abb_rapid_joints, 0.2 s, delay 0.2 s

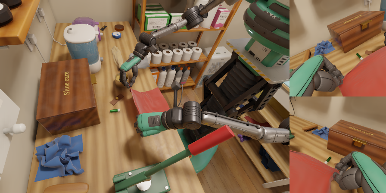R joints 24 31 -37 86 44 -44 28, 534 -108 97, -1 42 -91, 99 11 4, 0, tips 18 46 121, 21 60 126, 4 55 123, -13 52 122, -28 54 109. L joints 20 26 -30 90 34 -51 26, 530 105 101, 1 -35 -94, -99 11 -5, 0, tips 14 -42 125, 22 -50 126, 5 -50 126, -13 -47 122, -27 -48 109. Torso joints 441. Base. Camera 647 362 614, -24 -58 -78, -96 27 10
T_ROB_R: MoveAbsJ [24.0,31.1,-36.7,86.4,44.4,-44.2,27.8], vmax, fine, tool0;
T_ROB_R: g_MoveTo 0.0;
T_ROB_R: Set_thumb [17.6,46.3,121.1];
T_ROB_R: Set_index [21.0,59.9,125.9];
T_ROB_R: Set_middle [3.7,55.2,123.4];
T_ROB_R: Set_ring [-12.7,52.4,121.9];
T_ROB_R: Set_little [-27.5,54.3,109.2];
T_ROB_L: MoveAbsJ [19.9,25.6,-30.2,89.7,34.1,-50.7,26.4], vmax, fine, tool0;
T_ROB_L: g_MoveTo 0.0;
T_ROB_L: Set_thumb [14.2,-41.8,124.6];
T_ROB_L: Set_index [21.9,-50.1,125.6];
T_ROB_L: Set_middle [5.1,-50.0,126.3];
T_ROB_L: Set_ring [-12.6,-47.0,121.7];
T_ROB_L: Set_little [-27.1,-48.4,109.5];
Set_torso [440.8];
Set_base [0.0,0.0,0.0];

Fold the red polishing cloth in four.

T_ROB_R: MoveAbsJ [23.9,31.4,-36.4,87.9,43.3,-46.2,29.5], vmax, fine, tool0;
T_ROB_R: Set_thumb [18.6,64.3,112.1];
T_ROB_R: Set_index [19.9,42.1,118.9];
T_ROB_R: Set_middle [4.6,51.5,121.6];
T_ROB_L: MoveAbsJ [20.0,26.0,-30.0,91.0,33.6,-53.1,27.2], vmax, fine, tool0;
T_ROB_L: Set_thumb [18.1,-70.9,110.3];
T_ROB_L: Set_index [18.8,-32.2,117.3];
T_ROB_L: Set_middle [5.1,-40.8,121.2];
